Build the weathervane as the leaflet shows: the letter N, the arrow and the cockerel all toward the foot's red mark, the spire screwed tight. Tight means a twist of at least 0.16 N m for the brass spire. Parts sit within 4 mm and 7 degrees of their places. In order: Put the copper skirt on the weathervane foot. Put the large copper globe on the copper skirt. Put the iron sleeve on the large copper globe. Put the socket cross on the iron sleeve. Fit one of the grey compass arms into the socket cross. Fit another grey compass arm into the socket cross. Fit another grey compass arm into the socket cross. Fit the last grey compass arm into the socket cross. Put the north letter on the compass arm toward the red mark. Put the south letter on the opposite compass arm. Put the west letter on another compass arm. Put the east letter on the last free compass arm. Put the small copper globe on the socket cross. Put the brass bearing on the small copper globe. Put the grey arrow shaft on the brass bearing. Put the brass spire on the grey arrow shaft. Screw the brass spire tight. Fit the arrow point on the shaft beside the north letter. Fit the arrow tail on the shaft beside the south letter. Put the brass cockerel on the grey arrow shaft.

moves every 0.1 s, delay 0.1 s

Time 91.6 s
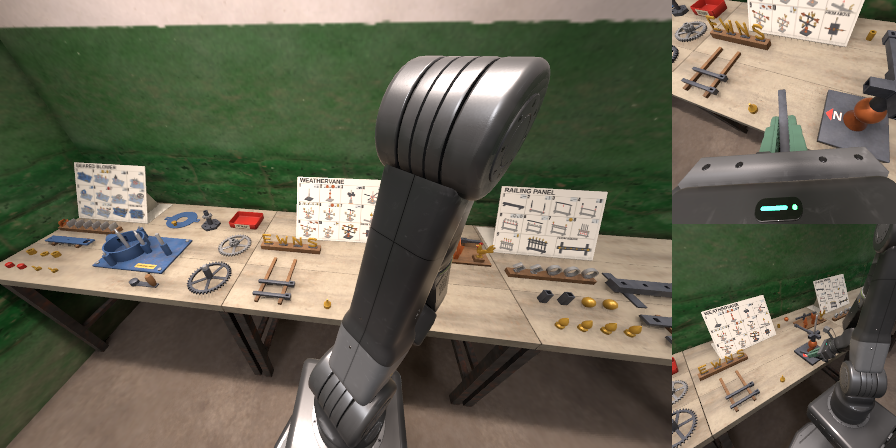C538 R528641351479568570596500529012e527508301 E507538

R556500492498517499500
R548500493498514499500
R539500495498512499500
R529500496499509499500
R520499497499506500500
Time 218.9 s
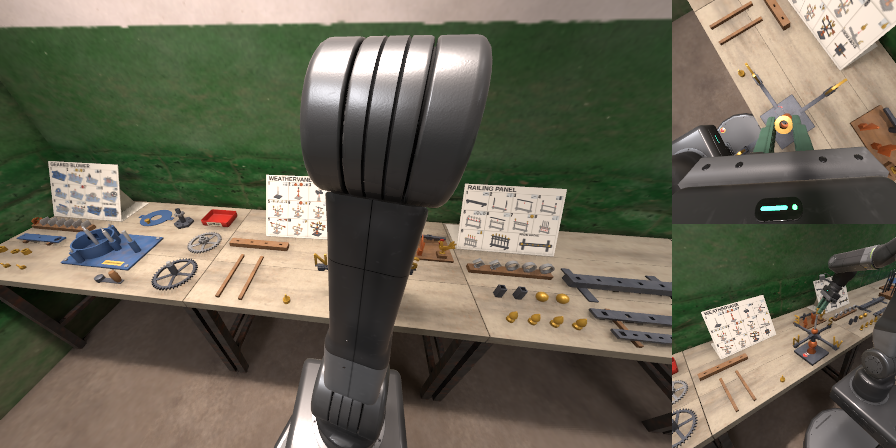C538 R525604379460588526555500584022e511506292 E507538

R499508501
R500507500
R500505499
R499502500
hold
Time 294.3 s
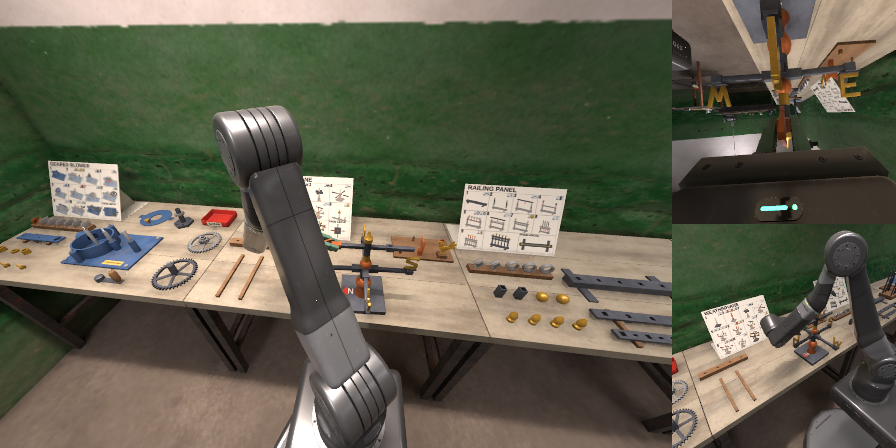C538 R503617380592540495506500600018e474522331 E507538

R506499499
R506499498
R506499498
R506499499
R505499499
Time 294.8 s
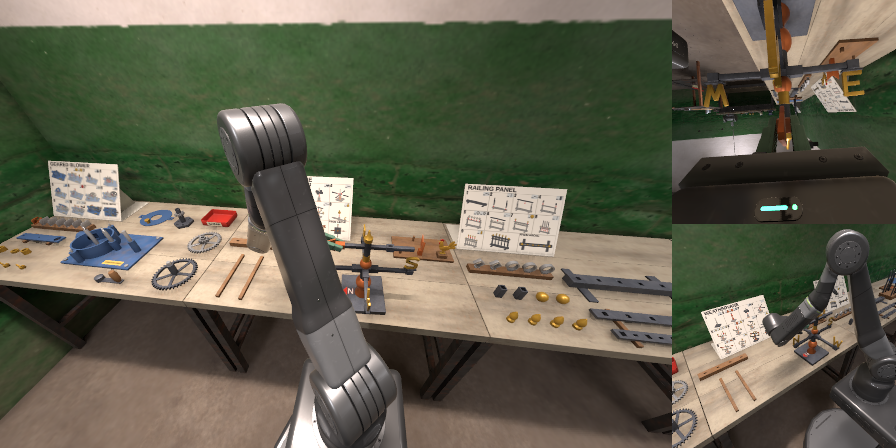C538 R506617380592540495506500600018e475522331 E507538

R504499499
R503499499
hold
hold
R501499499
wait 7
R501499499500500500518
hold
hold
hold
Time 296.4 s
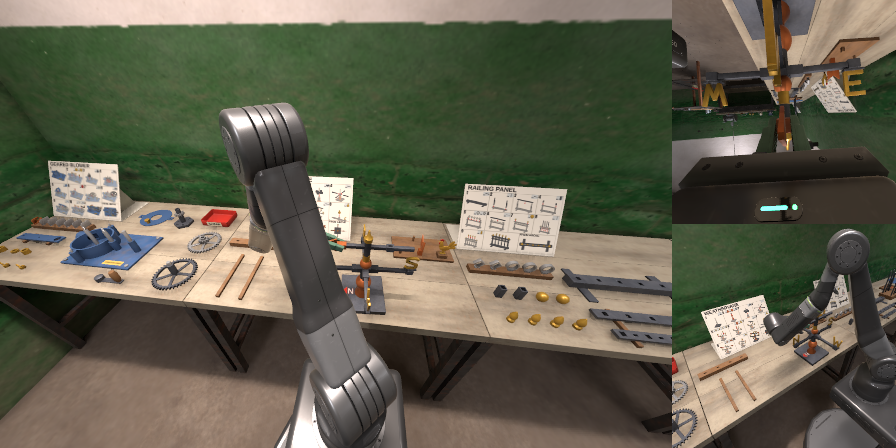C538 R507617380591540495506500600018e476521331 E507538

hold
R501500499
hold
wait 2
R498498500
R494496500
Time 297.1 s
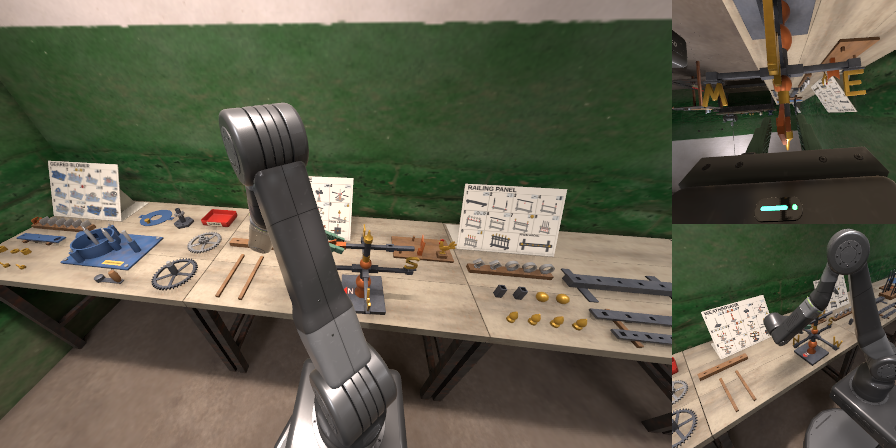C538 R507617379592540495506500600036e476522331 E507538

R487492500
R483488500500499500510
R488478503
R499468505
R514460507
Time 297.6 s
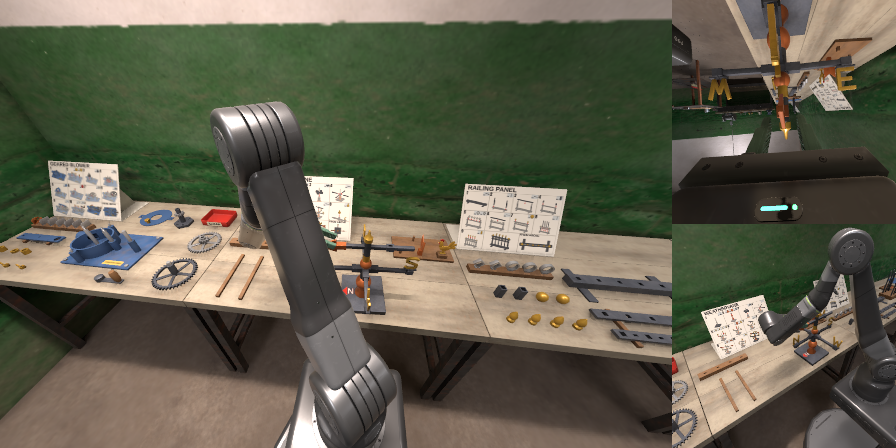C538 R501611380592540496505500600044e475520328 E507538

R525456509500500501500
R529462510498499503500
R528472510496498506500
R526486510493497511500
R526499509490495515500
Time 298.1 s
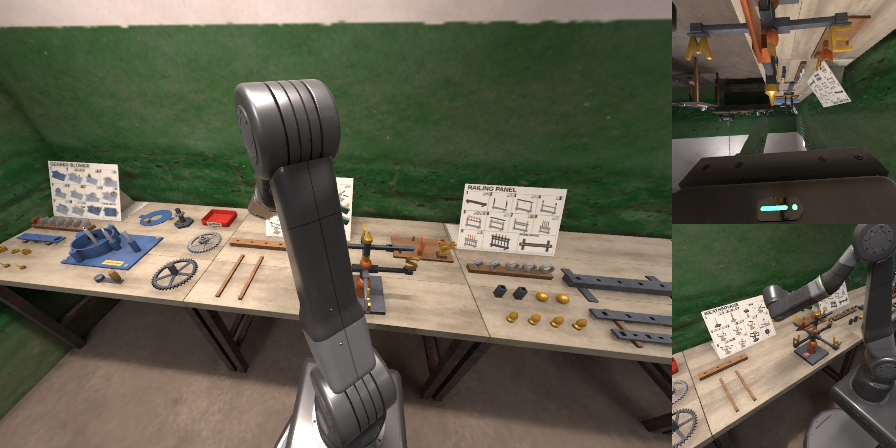C538 R510592385590544495504503600046e488513319 E507538

R526510509487493518500
R525517508485493520500
R524521508484493521500
R523521508483492521500
R524521508484492521500
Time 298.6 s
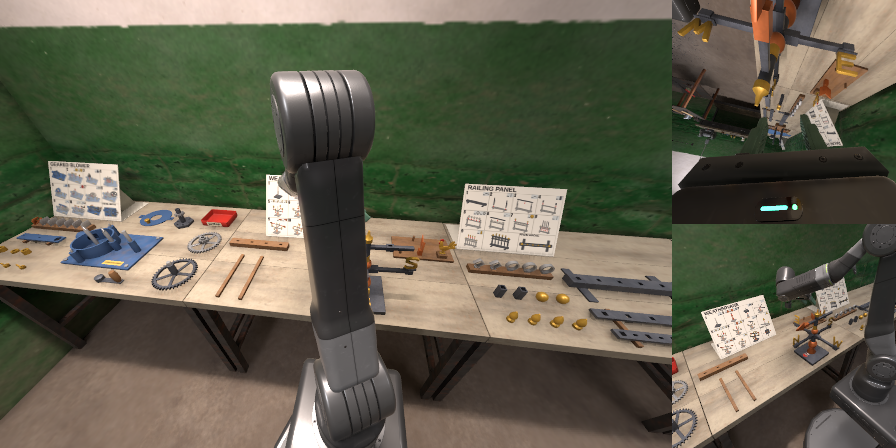C538 R526597391570571489487528595046e498511319 E507538

R524520509485491520500
R526520510488489518500
R527522510492487518500
R529522511497486518500
R530523513501485517500
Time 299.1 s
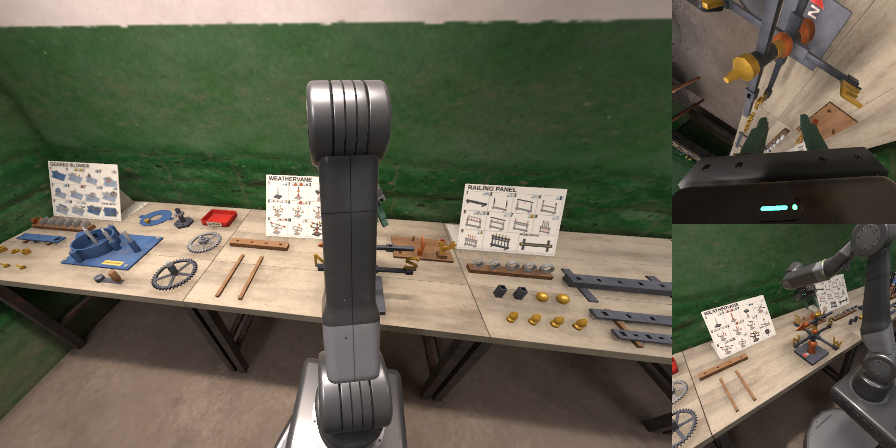C538 R539609397543588479456540580046e505514328 E507538

R531523515505483518500
R531524516508482519500
R532524516509482517500
R533524516509481514500
R535524516510481509500
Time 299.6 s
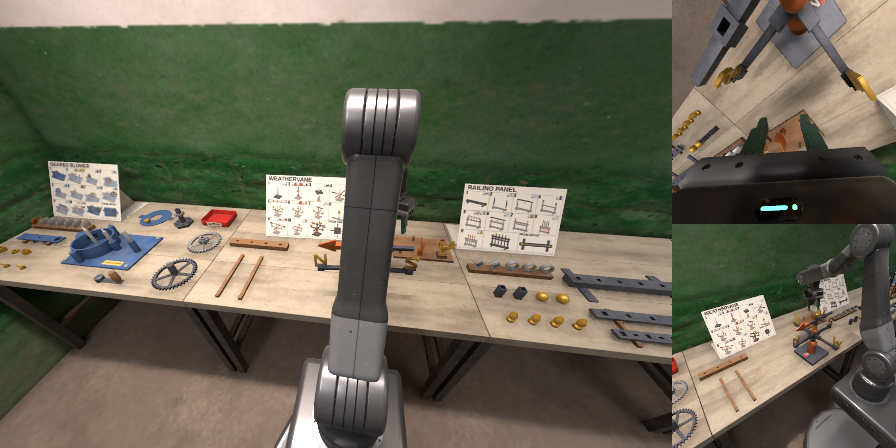C538 R555621405517598495426516565046e518517334 E507538

R537524517511482504500
R538524517514483499500
R539524518517484496500
R537523517518485493500
R535521517519487492500
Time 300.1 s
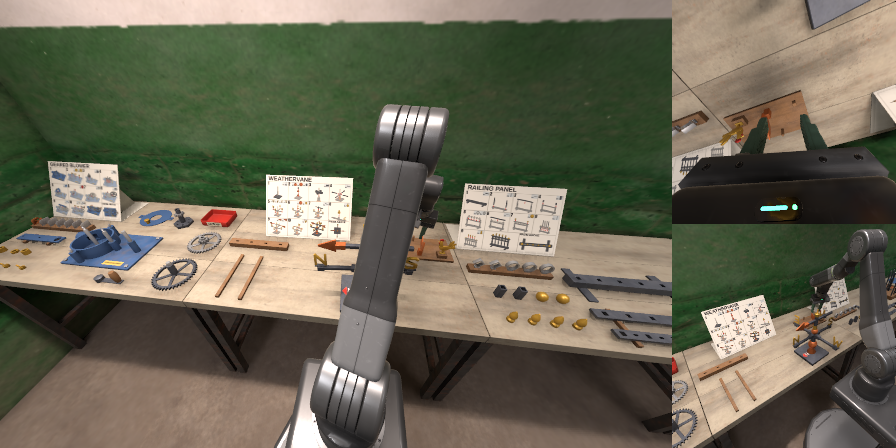C538 R577636416505597523406496535046e531524341 E507538

R530517515517489493500
R524514512514490495500
R516509509511493497500
R511506506508495498500
R506503503504497498500
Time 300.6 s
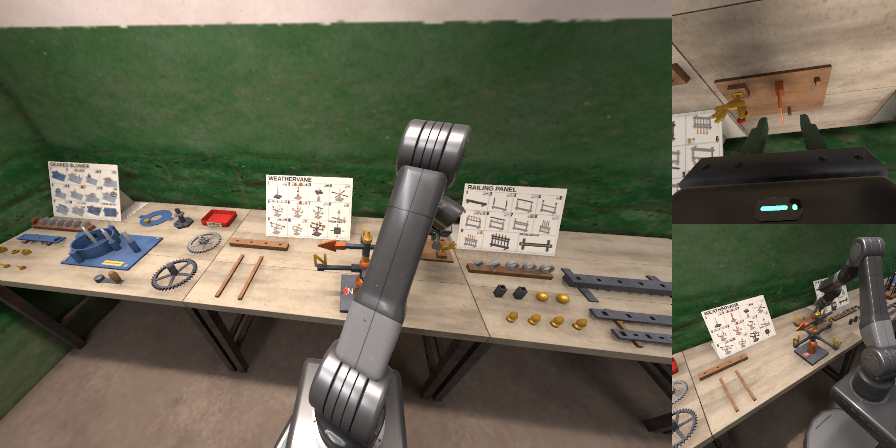C538 R592646423507586551401499515046e542530344 E507538

R502501501502499499500
hold
hold
hold
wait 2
R497498499
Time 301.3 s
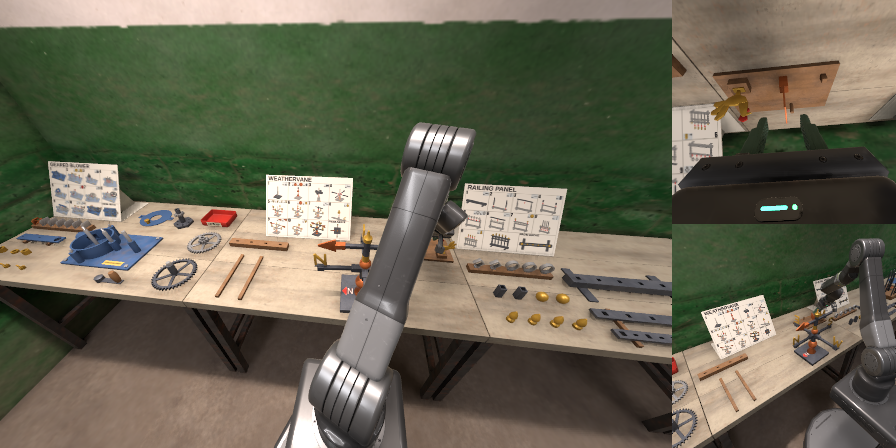C538 R594647424507584554401500512046e545531345 E507538

hold
hold
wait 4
R499502500
R499506501
R500512503
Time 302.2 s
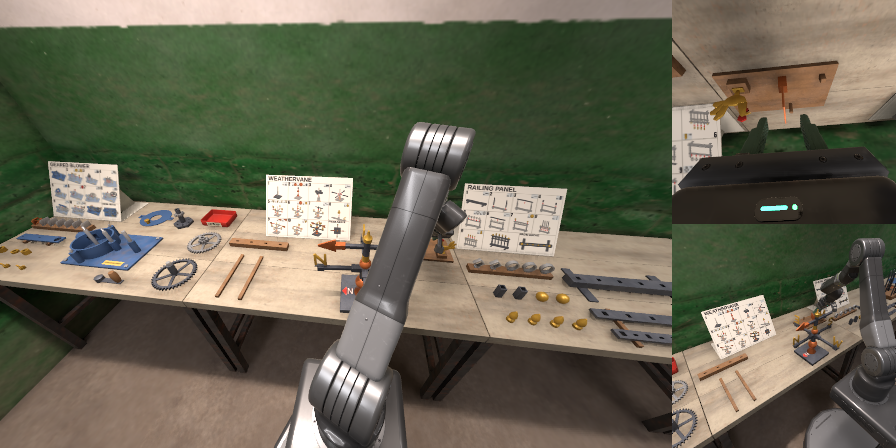C538 R594647425507584554401500512046e544531345 E507538

R500518505
R500523506
R500525506
R500525506
R500525507
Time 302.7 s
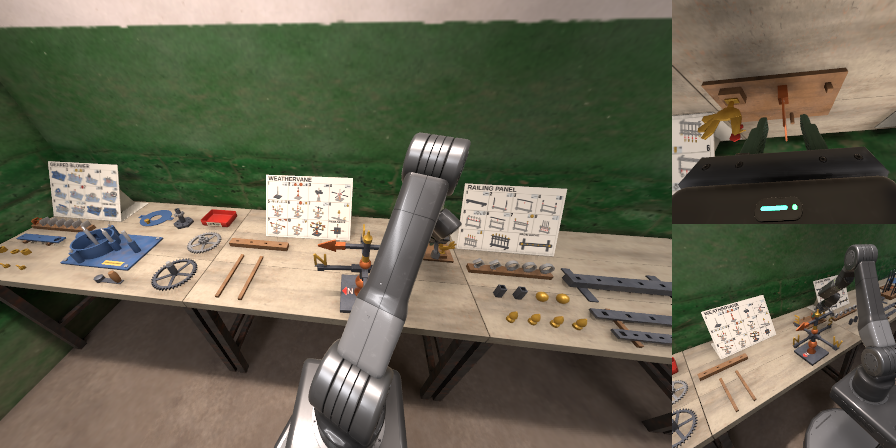C538 R594658427507584554401500512046e548538351 E507538

R499525506
R499523506
R500515504
R500508501
hold
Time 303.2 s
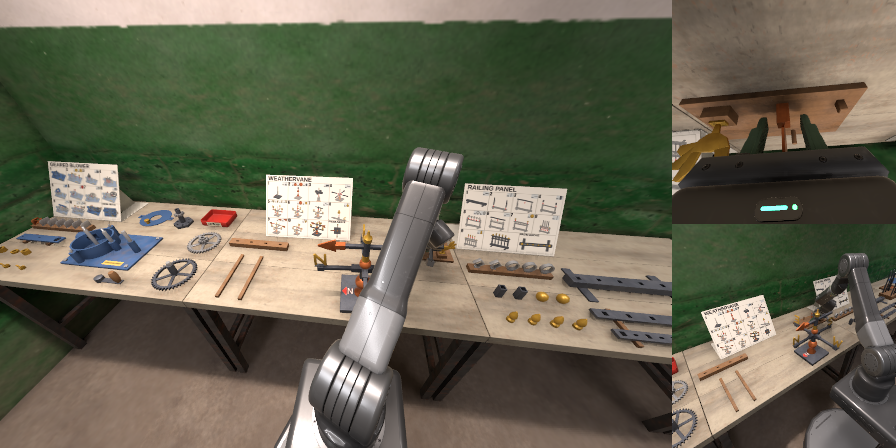C538 R594671431507584554401500512046e551546358 E507538

R499500500
hold
R499499499500500500460
R499499499500500500460
R499499499500500500460
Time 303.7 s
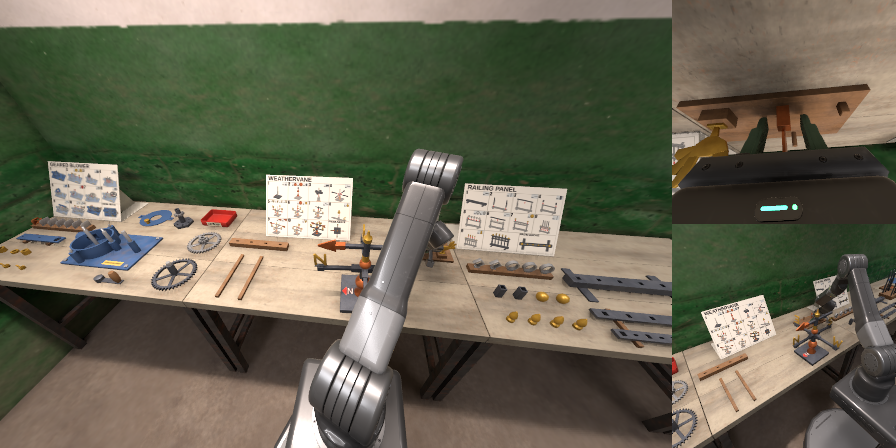C538 R594671431507584554401500512046e551547359 E507538

hold
R499499499500500499473
hold
R500499500500500500500
hold
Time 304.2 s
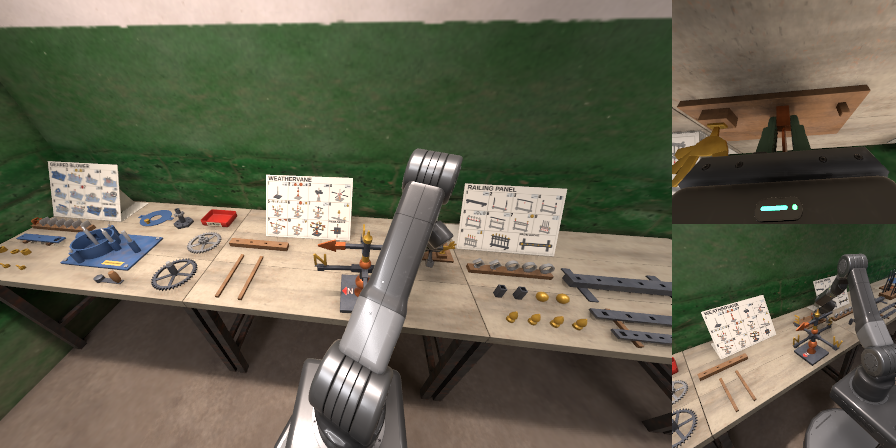C538 R594671431507584554401500512018e551547359 E507538

R499499499
hold
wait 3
R499496499
R499493499
R499487500
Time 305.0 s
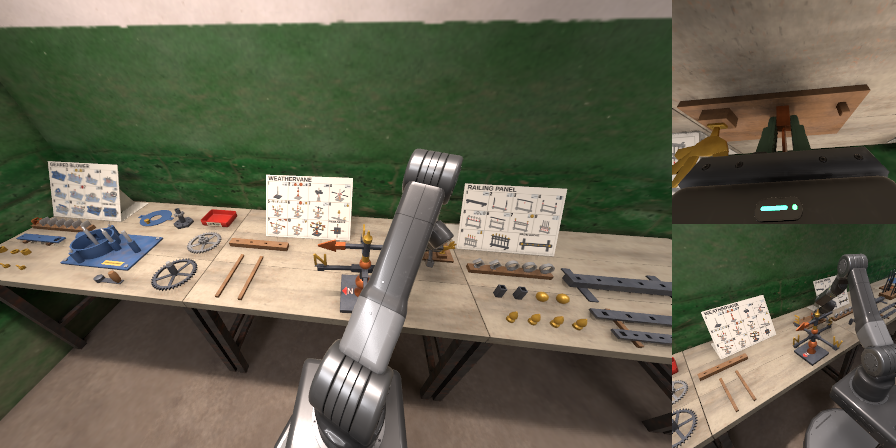C538 R594671431507584554401500512018e551547358 E507538

R499483500
R499478499
R499476498
R499476497499501501500
R498477494498503504500
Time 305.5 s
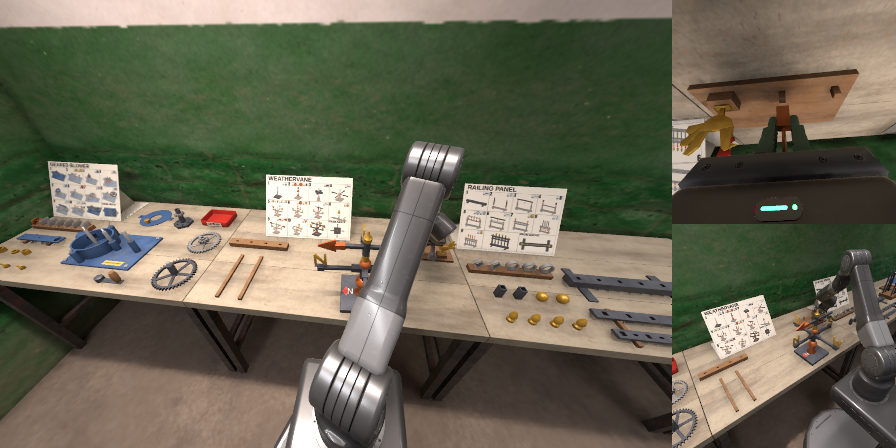C538 R594662431507584554401500512018e548541355 E507538

R495479488495507510500
R492481482492511515500
R491481479491514518500
R489481477491515520500
R489481476491515521500
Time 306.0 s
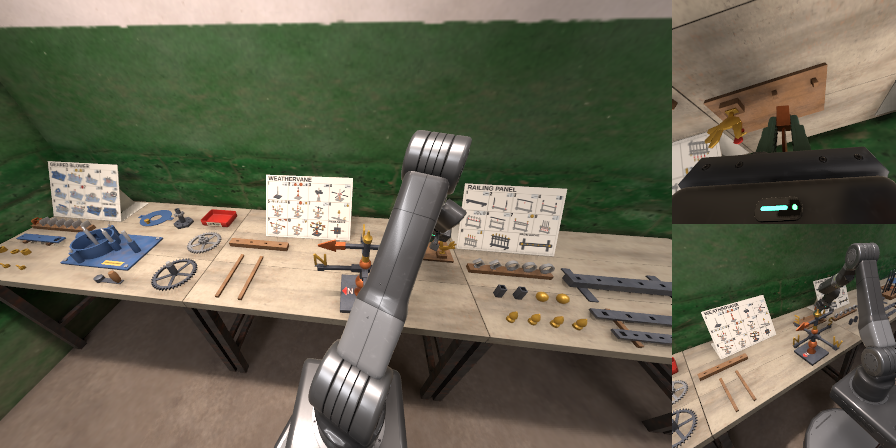C538 R592652425498589546405485526018e546535348 E507538

R489481475491516522500
R489480475490516521500
R488480475489515521500
R488480476488515521500
R489480475487515520500
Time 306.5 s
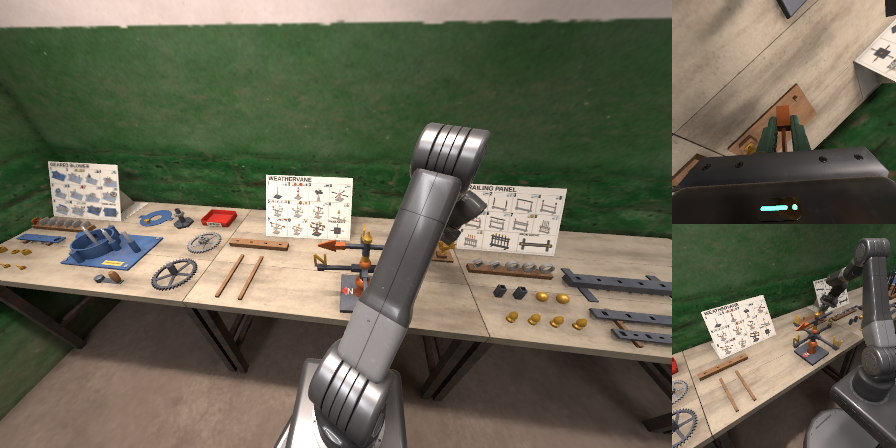C538 R586641411472590532432458560018e548530341 E507538

R488479475486514520500
R488478474486514520500
R488478474485513520500
R488478474484512519500
R488478474483512519500
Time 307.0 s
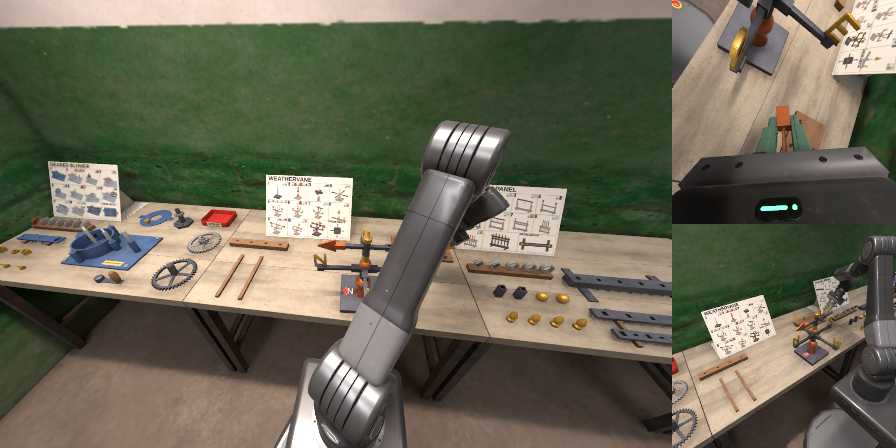C538 R580630397447582520468459585018e552529336 E507538

R488477474483511519500
R488480475483510518500
R489484476484509517500
R490489477486507514500
R491494479488505511500
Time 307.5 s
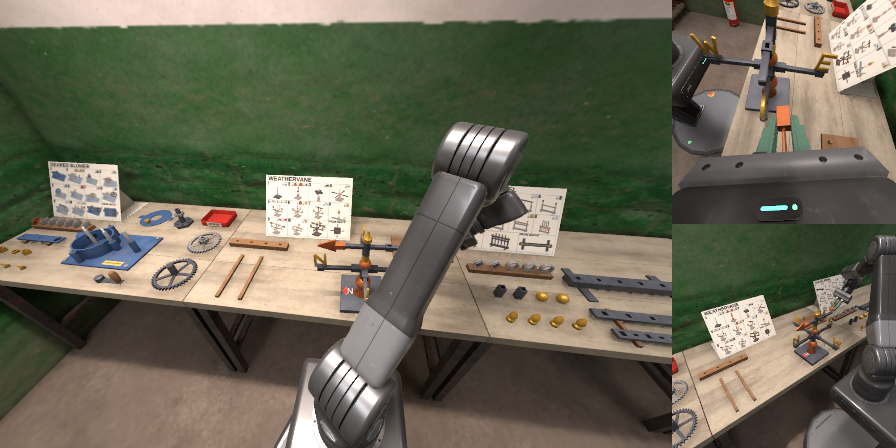C538 R574619384425565509498483599018e555528332 E507538

R493497484490503508500
R495498489493502506500
R497499494
R498499497499500501500
hold
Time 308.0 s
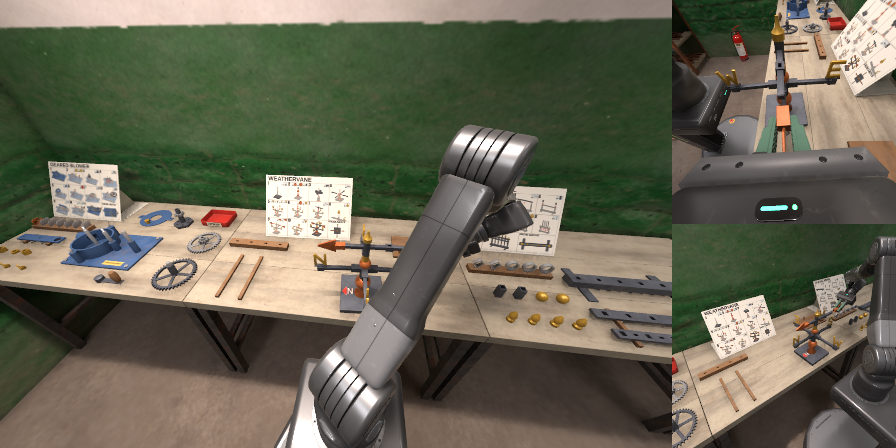C538 R571618376417555505505499600018e557529331 E507538

R499499499
hold
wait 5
R498499499
R497499499
R495499499500501500500
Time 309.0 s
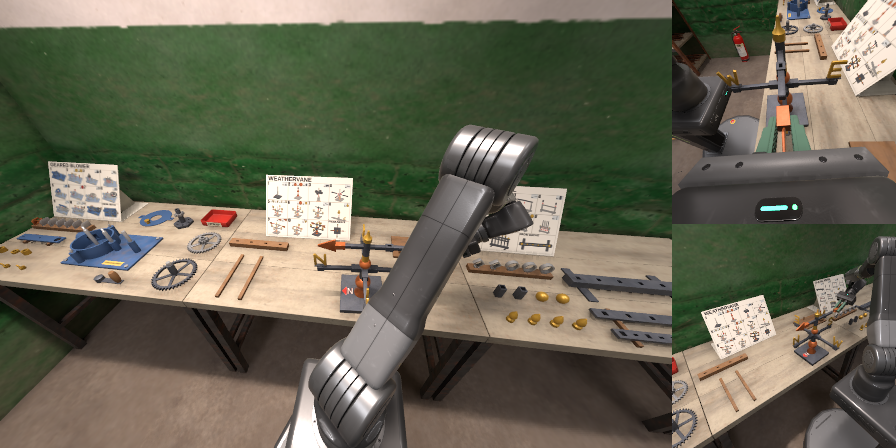C538 R571618376417555504505500600018e557529332 E507538

R494499500
R494498499
R494498499
R494499499
R493499499
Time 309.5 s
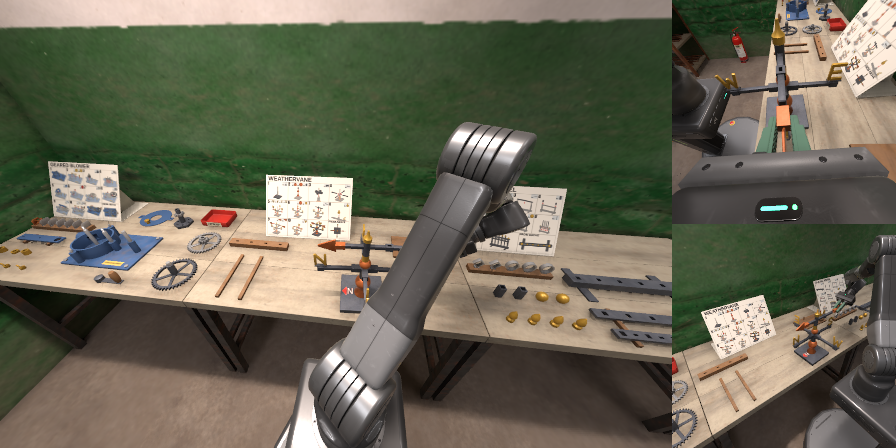C538 R568617376417555505506500600018e556528331 E507538

R493499499
R494499500
R494499500
R494499499
R493499499
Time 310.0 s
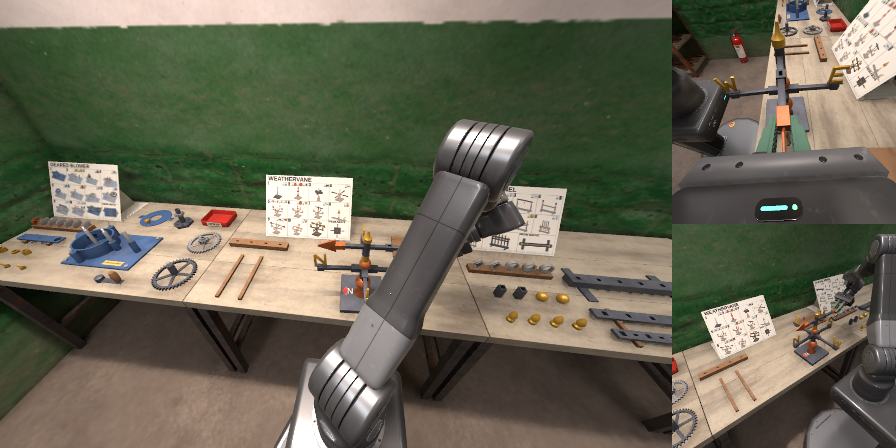C538 R565618376416555505506500600018e554527331 E507538

R493499500
R493499500
R494499499
R494499499
R494499500
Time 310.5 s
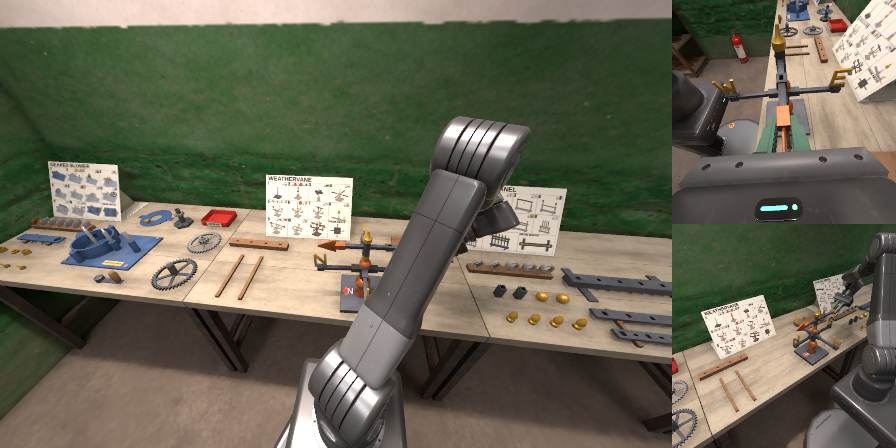C538 R562618376417555505506500600018e552526330 E507538

R493499500
R493499500
R493498500
R494498500
R494499499
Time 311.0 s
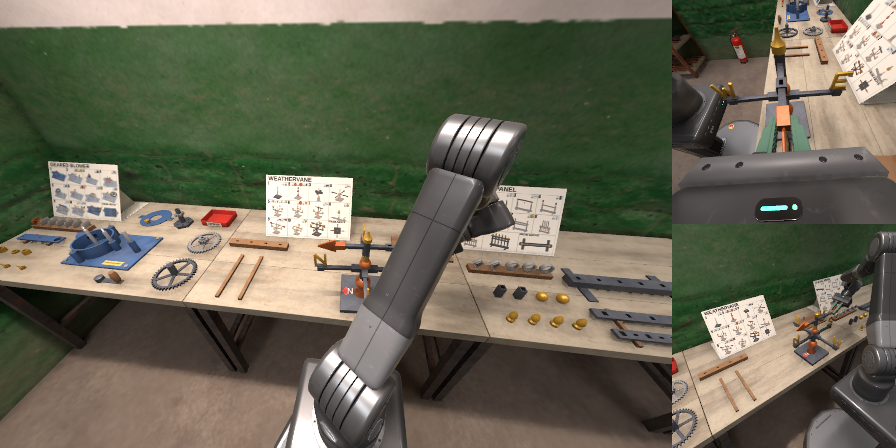C538 R559617377417555505506500600018e551525330 E507538

R495499499
hold
hold
R499499499
hold
hold
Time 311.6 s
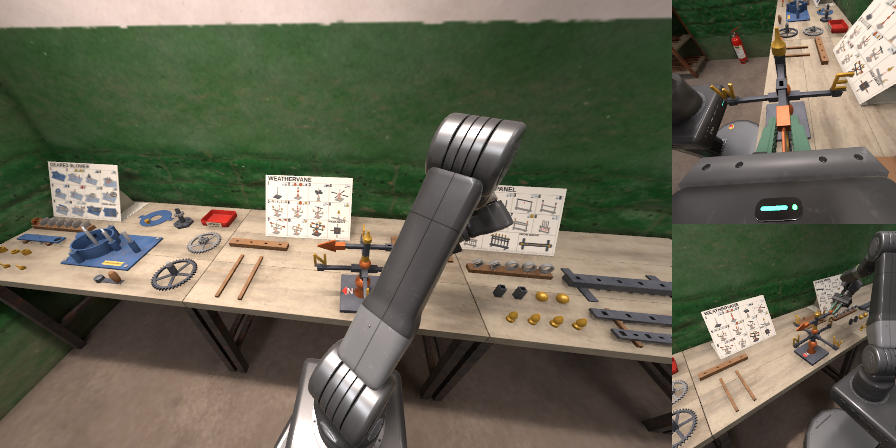C538 R559618377417555505506500600018e550525330 E507538

hold
R498499499500500500518
hold
hold
hold
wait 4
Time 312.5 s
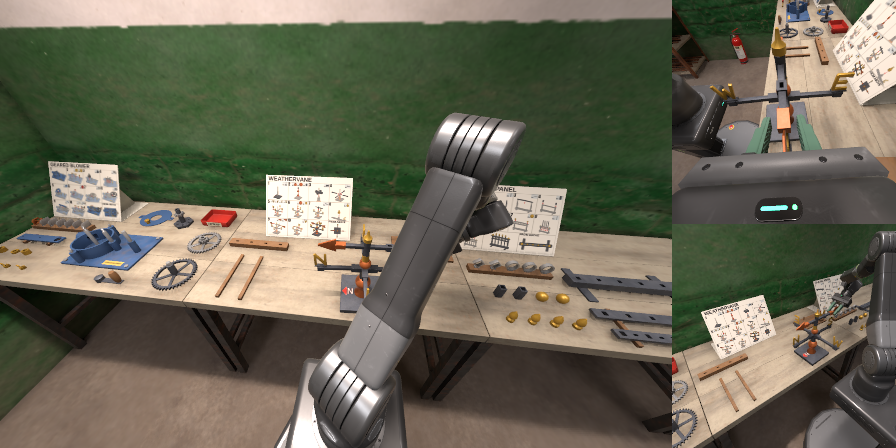C538 R559617377417555505506500600036e550525330 E507538

R501497499
R505494499
R513489500
R520483502500500498500
R525474509500500493500
R527470517500501487500
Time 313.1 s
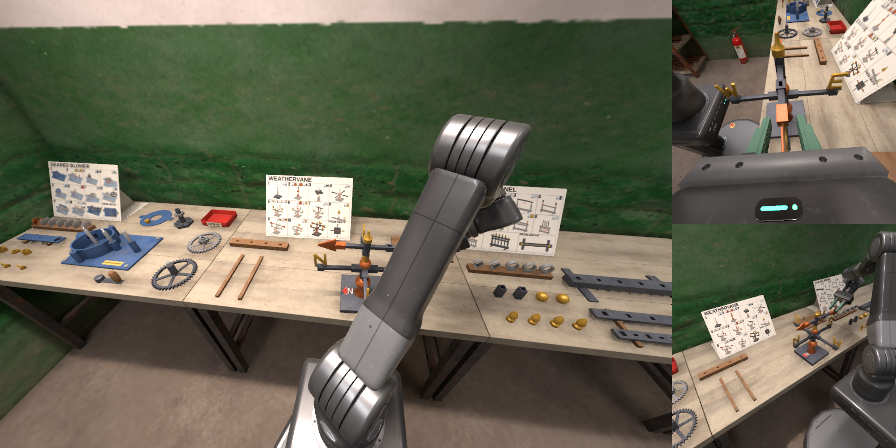C538 R564613377417556505506500600036e552525329 E507538

R529483525499501483500
R531502530498501481500
R534522534498502481500
R535534536499502481500
R535540536499501480500
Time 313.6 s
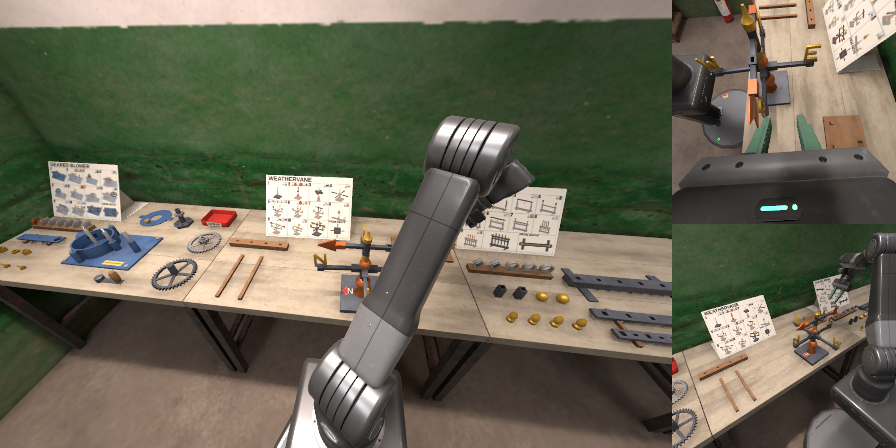C538 R582609392438578505508500600036e551527334 E507538

R535541536498501479500
R535541535498502480500
R535540534499502480500
R534538533499501480500
R532534531498501482500
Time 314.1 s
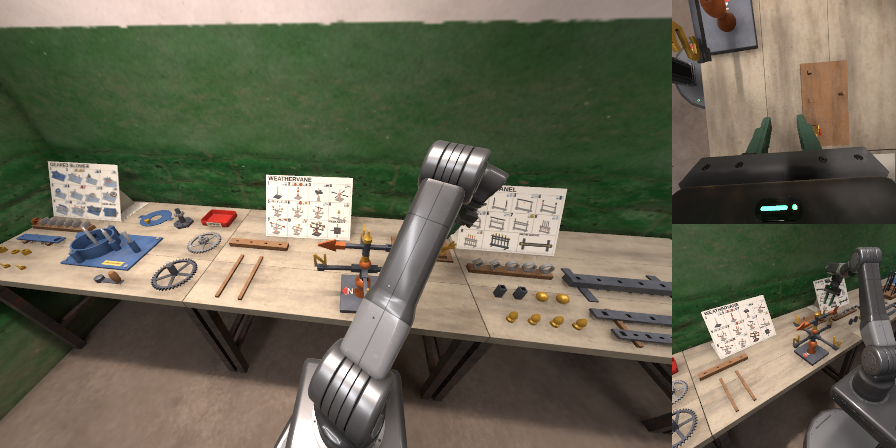C538 R602631411470595503510500599036e556541350 E507538

R527530526498501485500
R522525521499501487500
R515518515500501490500
R510512510500501493500
R506507505500500495500
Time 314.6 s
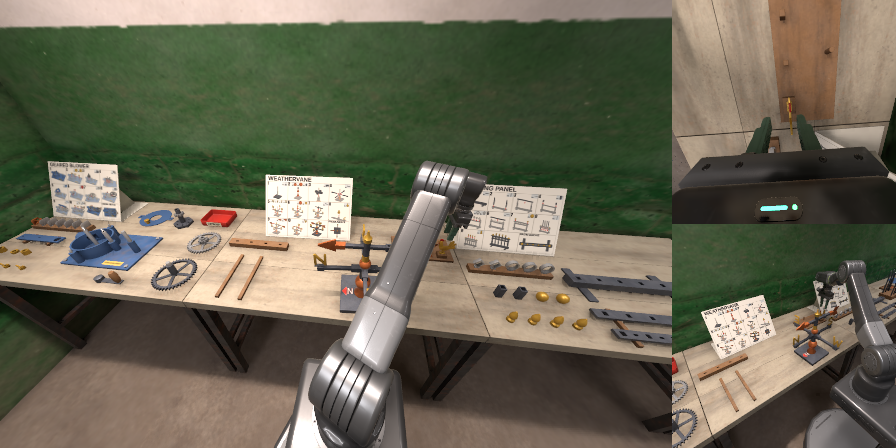C538 R616645425495600500512500599036e558555361 E507538

R502503502
hold
hold
hold
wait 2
R499502499
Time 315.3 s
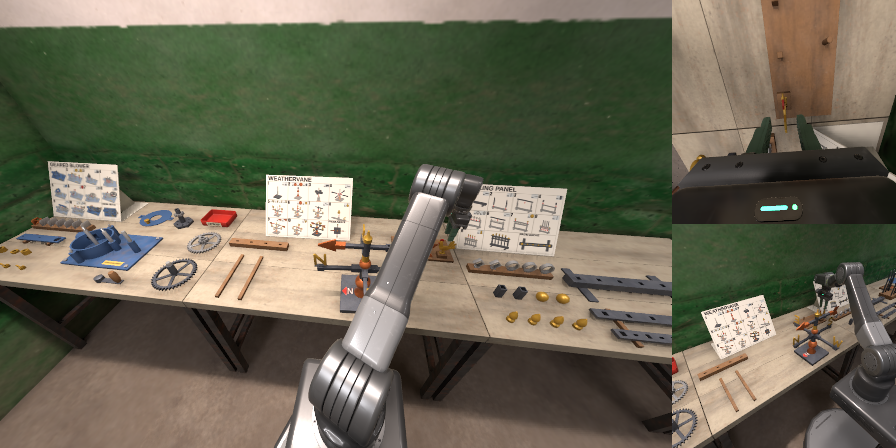C538 R617648427500600500512500599036e558557363 E507538

R499506499
R499512499
R500517500
R500522500
R499524499
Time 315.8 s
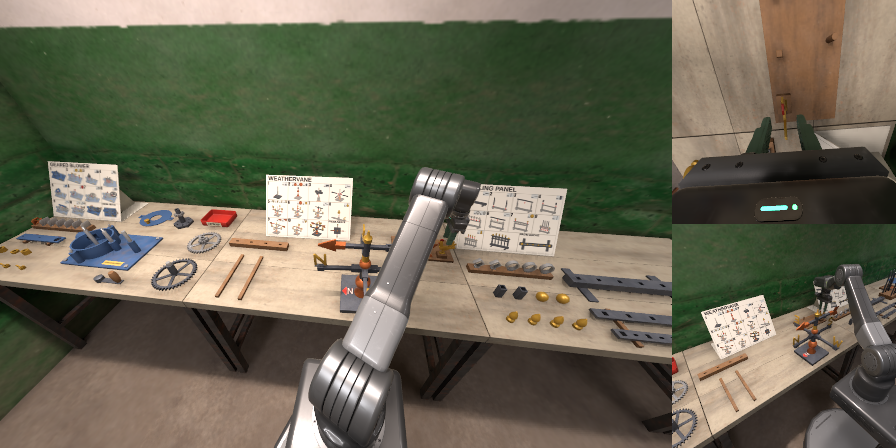C538 R618654427499600500512500599036e559560364 E507538

R499524499
R499522499
R499516499500500499500
R499508499
R499502500
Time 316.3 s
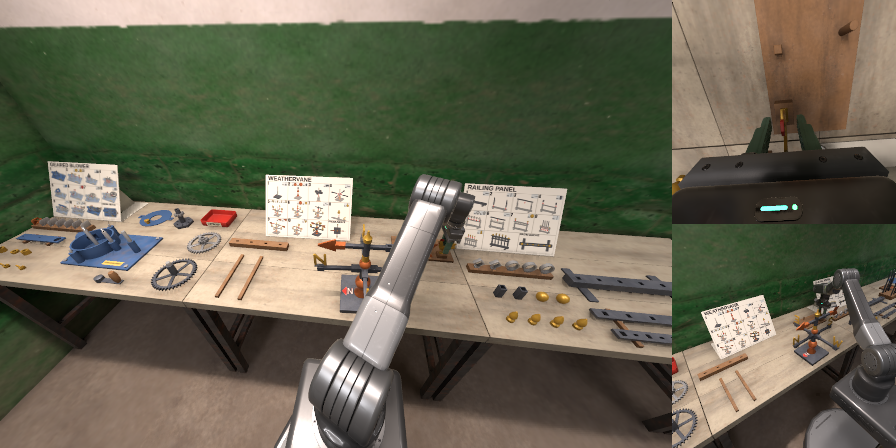C538 R618666426500600500512500599036e560565366 E507538

hold
hold
R499498499500500500464
hold
hold
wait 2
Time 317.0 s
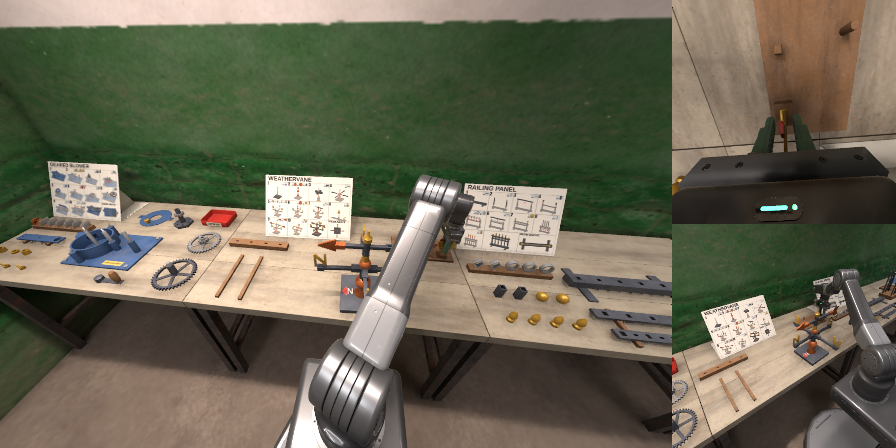C538 R618666427500600500512500599025e560566367 E507538

hold
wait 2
R500497500
R500493500
R499488499
R498483498
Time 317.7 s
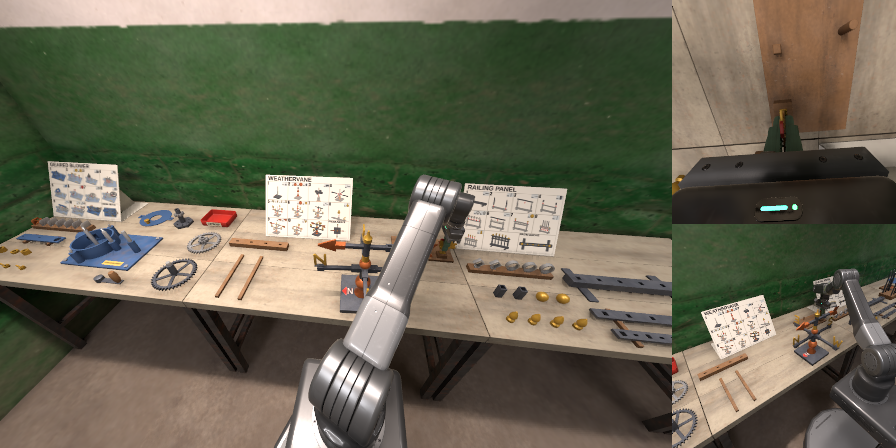C538 R618665427500600500512500599004e560565366 E507538

R498479498
R497476498
R490473494500499500500
R482471487
R473469481
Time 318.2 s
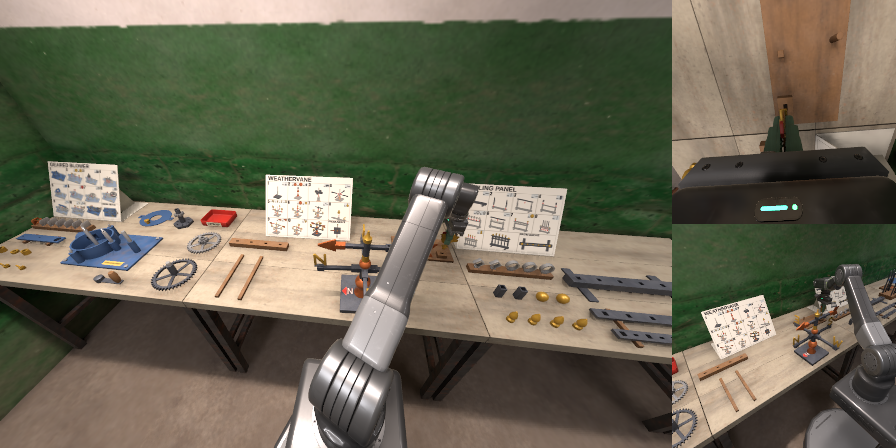C538 R616654425500600500512500599004e557558363 E507538

R466468476
R462467474500499500500
R461466473
R461467473499499500500
R462467473
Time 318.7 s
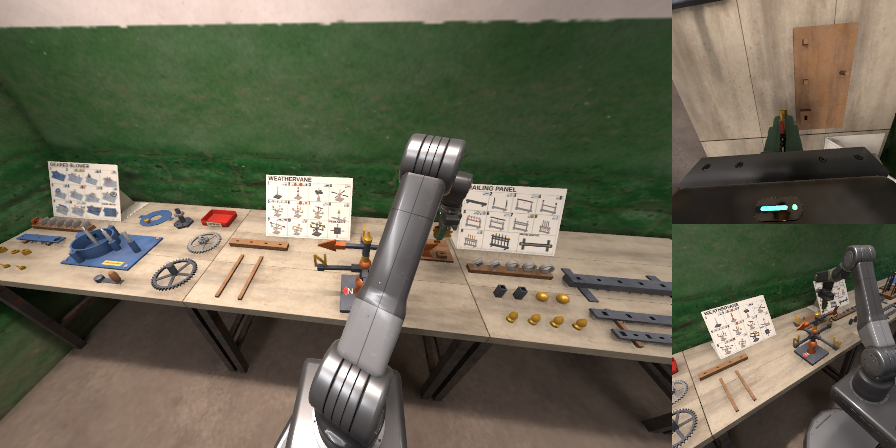C538 R600639415500600501510499599004e545535350 E507538

R462467473499499501500
R461467473500499501500
R461467473500499500500
R462466473
R462467473499499501500
